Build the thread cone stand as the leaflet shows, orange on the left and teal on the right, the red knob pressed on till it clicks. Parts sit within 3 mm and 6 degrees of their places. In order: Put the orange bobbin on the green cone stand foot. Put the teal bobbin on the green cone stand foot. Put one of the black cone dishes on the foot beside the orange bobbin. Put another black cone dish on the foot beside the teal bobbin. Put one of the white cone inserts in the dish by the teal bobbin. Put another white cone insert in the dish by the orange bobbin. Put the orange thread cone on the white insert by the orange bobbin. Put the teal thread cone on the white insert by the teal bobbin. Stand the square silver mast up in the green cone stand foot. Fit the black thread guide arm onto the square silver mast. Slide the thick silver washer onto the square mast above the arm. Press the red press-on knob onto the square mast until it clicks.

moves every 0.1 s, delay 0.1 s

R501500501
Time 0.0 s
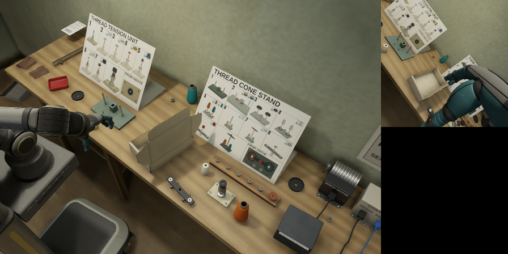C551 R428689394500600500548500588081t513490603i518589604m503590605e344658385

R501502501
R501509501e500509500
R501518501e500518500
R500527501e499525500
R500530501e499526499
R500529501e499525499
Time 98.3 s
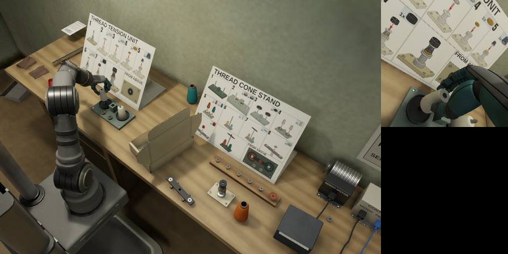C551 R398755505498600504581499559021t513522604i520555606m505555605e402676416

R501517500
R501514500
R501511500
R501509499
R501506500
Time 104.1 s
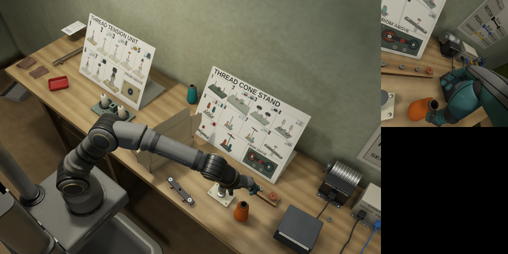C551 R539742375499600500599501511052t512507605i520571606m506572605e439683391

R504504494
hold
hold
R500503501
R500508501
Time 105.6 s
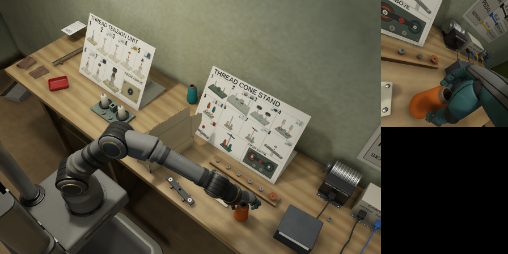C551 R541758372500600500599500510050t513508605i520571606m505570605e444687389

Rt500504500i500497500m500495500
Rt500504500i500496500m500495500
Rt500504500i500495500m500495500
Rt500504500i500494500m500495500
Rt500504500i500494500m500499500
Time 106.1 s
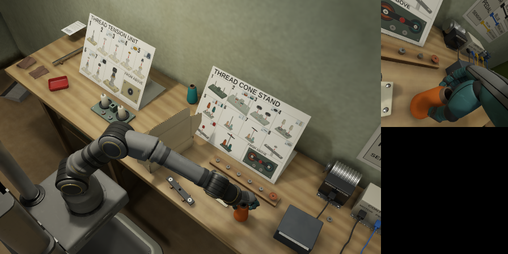C551 R541758372500600500599500510038t513514605i520565606m505563605e444687389

R500500500t500499500i500493500
Rt500503499i500497499m500498499
Rt500509499i500496499m500495499
Rt501512499i499496499m500495499
Rt501509499
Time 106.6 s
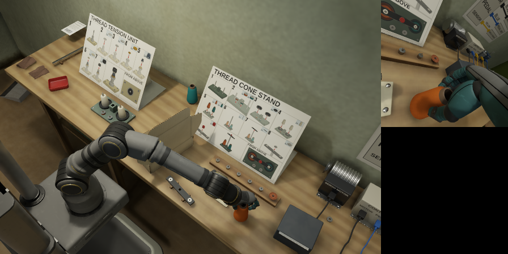C551 R541758372500600500599500510034t513514605i520561606m505561605e444687389

R499500500t501510499i499495499m500495499
Rt501512498i499494499
hold
hold
R500496500m500494498
R500489501
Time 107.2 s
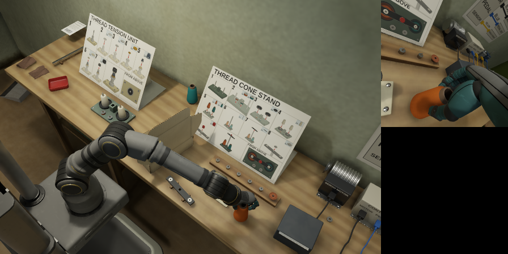C551 R541758372500600500599500510034t513515605i520561606m505561605e444687389

R498478503
R496468505
R492457508i499493498
R489448510t501514497i499492498m500493498
R486442513500500501500t501516497m500492498
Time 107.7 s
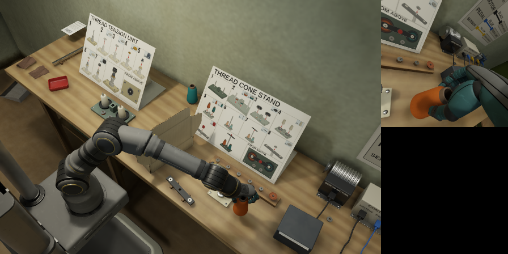C551 R539746374500600500599500511033t513515605i520561605m505561605e441684390

R484439515t501517496i499492498
R484438515
R483438516
R482441519
R479445522500499501500
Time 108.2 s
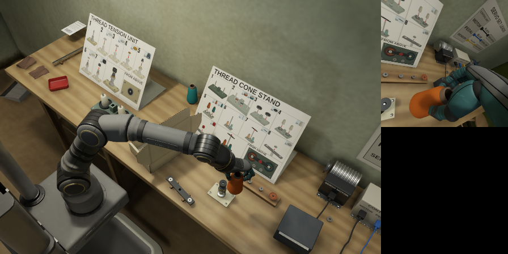C551 R532719380499600500599501510033t513515604i520561605m506561605e431678392

R476453528500497501500
R472460534500496502500
R468469541500494502500
R465474546500494502500
R463478549501493502500
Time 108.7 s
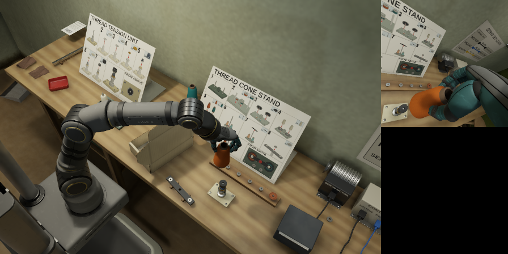C551 R519700394498600500599502516033t513515604i520561605m506561605e421674393

R462478549501493503500
R462478549500492503500
R462478549500493503500
R462478550500493503500
R463479550501493503500
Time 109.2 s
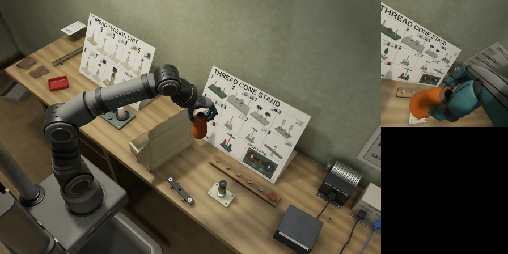C551 R502691416495600499596505526033t513515604i520561605m506561605e409671391

R462481549501492503500
R462485548501493502500
R460492546500493501500
R458501544500494501500
R456511542500495500500
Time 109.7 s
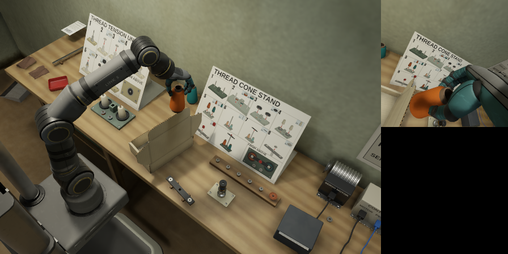C551 R484684437492600499593508536033t513515604i520561605m506561605e405670390

R455518540501496500500
R455523539501496499500
R454525538501496499500
R454526538500496499500
R454526538500496499500
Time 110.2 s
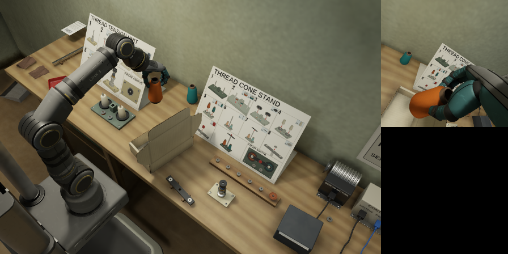C551 R464693454494600499590506542033t513515604i520561605m506561605e397670384

R454526538500496500500
R454526538501496500500
R454526538501496499500
R454526539501495499500
R454526538500495499500
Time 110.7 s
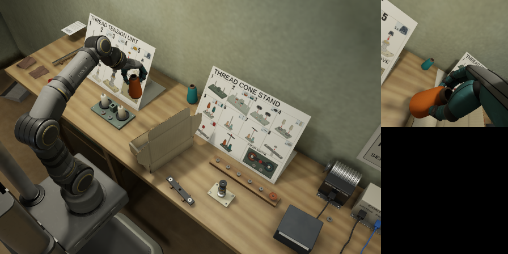C551 R442705471496600499588504547033t513515604i520561605m506561605e395670384

R454526538500496499500
R454526538500496499500
R454525539501496499500
R454525538501496499500
R454526538501496499500m499491497
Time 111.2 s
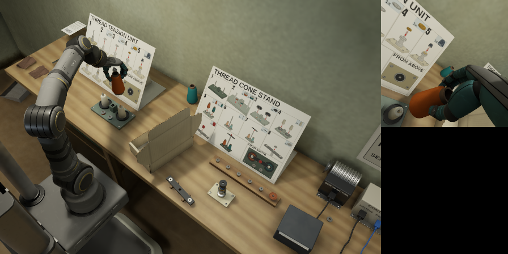C551 R421716488498600499585502553033t513515604i520561605m506561605e398670392

R455526537501496499500
R458526535501496500500
R465525529501497500500
R473523522501497500500
R483518514
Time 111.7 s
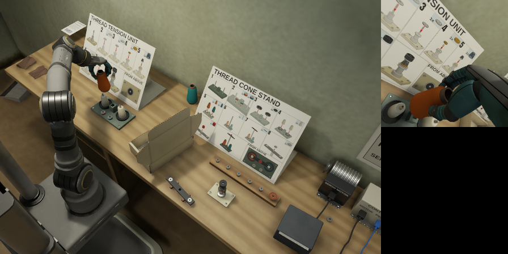C551 R403728503499600499582501557033t513515604i520561605m505561605e401673408

R491513507
R497507502t500513497i500493499m501493497
R500503500t500511498i500495499m501494498
R501500500
hold
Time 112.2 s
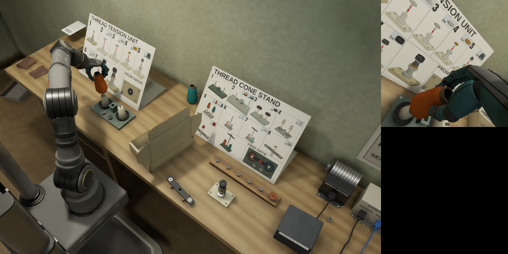C551 R399733505499600500581501558033t513515604i521561605m505561605e402675413

hold
hold
hold
R503499499
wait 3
R501499500
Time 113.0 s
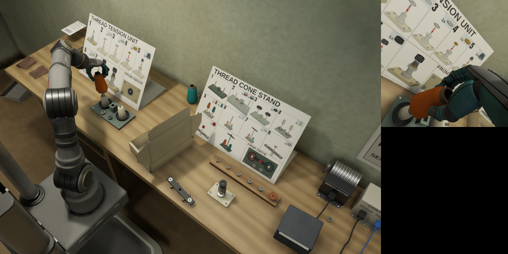C551 R399733505499600500581501558033t513515604i521561605m506561605e402675413

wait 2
R500501499499500500500
R500503499
R499505499498500500500
R499506499
R500505499
R501505499
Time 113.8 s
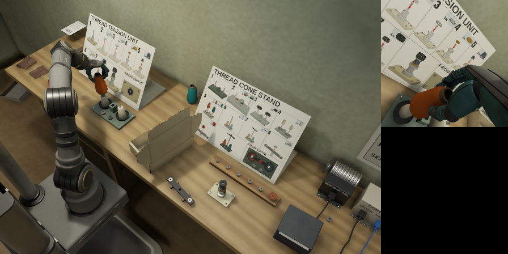C551 R399734505499600498581502558033t513515604i521561605m506561605e402675414

R501506500
R501507500
R501510500
R501512499
R501516499
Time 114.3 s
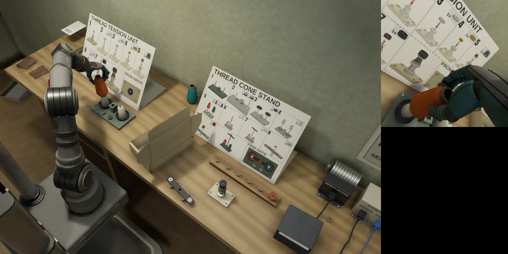C551 R399737505500600498581501558033t513515604i521561605m506561605e402675414

R501519499
R501521499
R501520500
R500519500
R501518500
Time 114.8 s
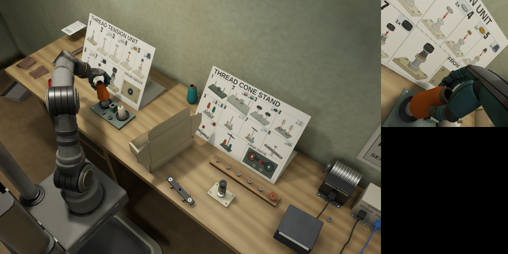C551 R399746505500600498581502558033t513515604i521561605m506561605e402676416

R501516499
R501512499
R501509500
R501507500
hold
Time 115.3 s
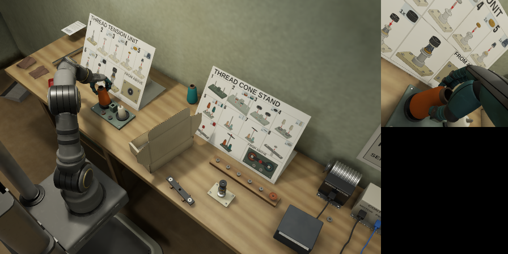C551 R399753505500600498581501558033t513515604i521561605m506561605e402677418

R501502499
Rt502512498
hold
hold
R501499500t500506499i499497500m500497499
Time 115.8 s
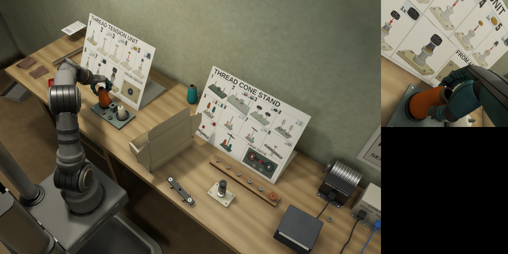C551 R399754505500600498581502558033t514515604i521561605m506561605e402677419

Rt499500500i500499500m500499500
Rt499499500i500501500m500501500
R501498500t500499500i500502500m500502500
R500493500t500498500i500503500m500503500
R501487499t500497500i500503500m500503500
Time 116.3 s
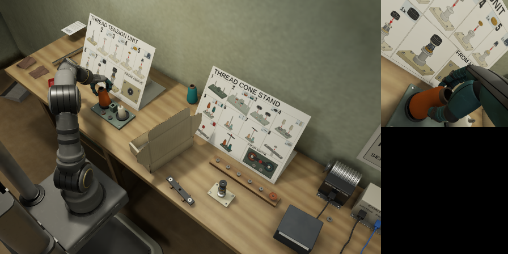C551 R399754505499600498581502558037t513513604i521563605m506563605e402677419

R506478499t500495500i500506500m500506500
R514472498t500499500i500503500m500503500
R526468497500501499500t499496500i500506500m500506500
R537468495500502499500
R548470493500503499500
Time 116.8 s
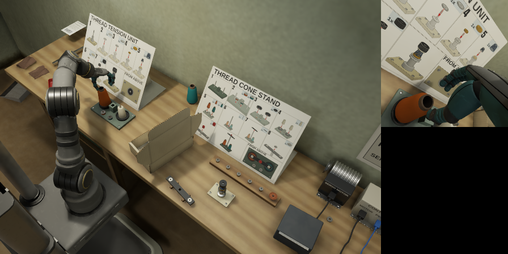C551 R404743504500600498581501558049t513508605i521570605m506569605e402675415

R556471493501503499500t500499500i499501500
R560475493501503498500
R562479494501503498500
R562486495501503497500
R564493496502504497500
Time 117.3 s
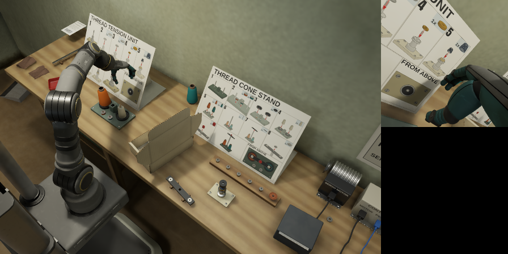C551 R429732502502600499584499554052t513507605i520572605m506571605e405673408

R565500498502505497500
R566506499502505497500
R566509500502505496500
R566511500502505496500
R565511500503506496500
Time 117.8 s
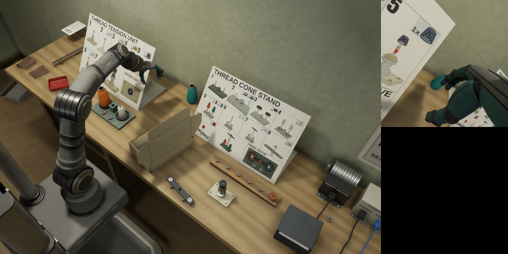C551 R458733502507600502587493548052t513507605i520572605m506571605e411675411

R565511501503506496500
R563512505503506496500
R559513511502505496500
R552516519502505496500
R544516523502504496500
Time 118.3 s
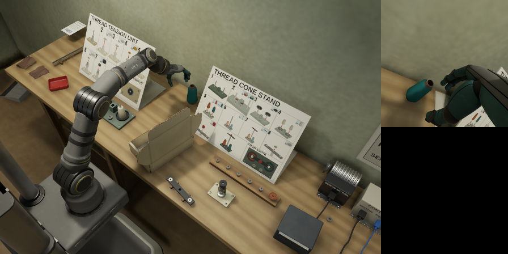C551 R485738505512599504591487540052t513507605i520572605m506571605e421682419

R533515524502504497500
R522512521502503498500
R512507514
R505503507
hold
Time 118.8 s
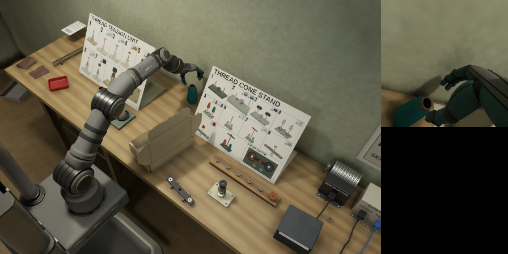C551 R497744513515599505592484535052t513507605i520572605m506571605e429695430

hold
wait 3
R499499500
hold
hold
hold
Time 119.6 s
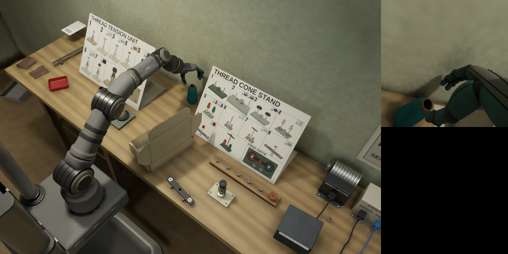C551 R497744514516599506592483535052t513507605i520572605m506571605e429695431

R501504500
R501509500
R500515500
R500519499
R500522499501500499500
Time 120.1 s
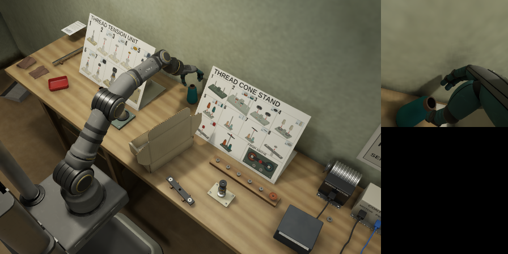C551 R497747514515599506592484535052t513507605i520572605m506571605e429695431

R500523499
R500521499
R500517499
R501512499
R500507500t500503500i500497500m500497500
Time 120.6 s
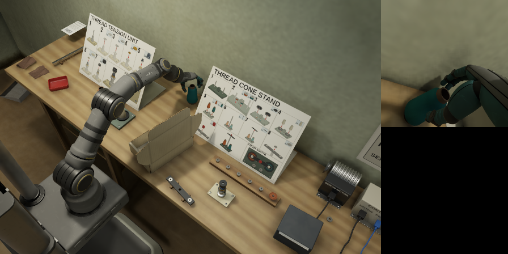C551 R497757514516598506592482535052t513507605i520572605m506571605e429696432

R501504500t500505500i500495500m500495500
R500502500t500505500
Rt500505500i500495500m500495500
Rt500504500i500495500m500495500
Rt500504500i500495500m500495500
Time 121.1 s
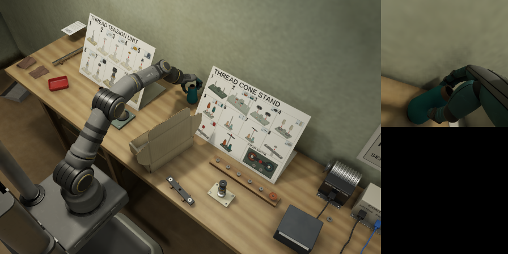C551 R497758514516598506592482535041t513512605i520566605m506565605e429697433

Rt500504500i500495500m500495500
Rt500499500i500498500m499500500
Rt500506499i500498499m500498499
Rt501513498i500495499m500495499
Rt501517497i499493499m500493498
hold
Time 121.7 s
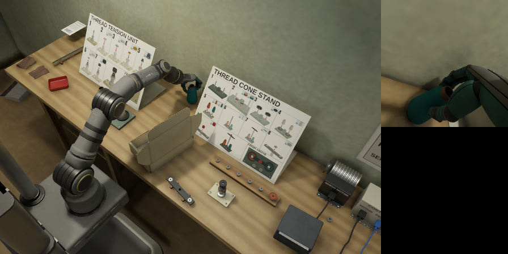C551 R497758514516598506592482535035t513515604i520562605m505562605e429697433

R501497499t501516497i499491499m500491498
R501493499i499490498
R500486494
R498481487t501517496i499491498
R493477477
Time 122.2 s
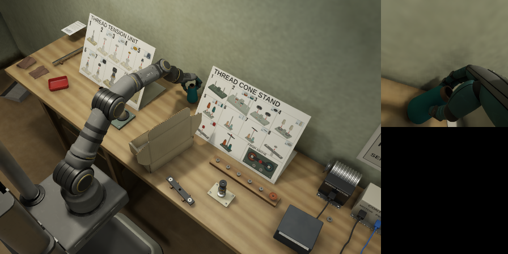C551 R497756513516598506592482535033t513515605i520561605m506561605e429696432

R485476470e488469472
R474477467e481466468
R463478469e475467468
R452479474
R444480480
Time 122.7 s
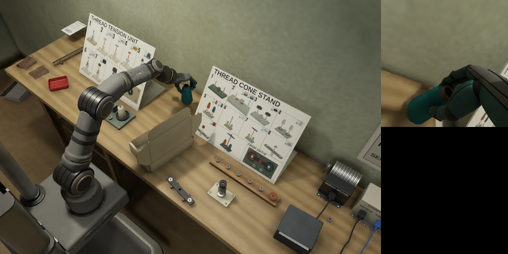C551 R489747501517598507592482535033t513515604i520561605m506561605e422683420

R438480485
R437480487
R436480487
R437480487
R436481487t502517496i499492498
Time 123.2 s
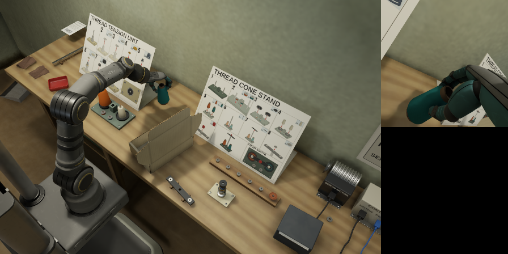C551 R463738494517598507592482535033t513515604i520561605m506561605e408673407

R436482488
R436485490
R438489492
R444495494
R453502496
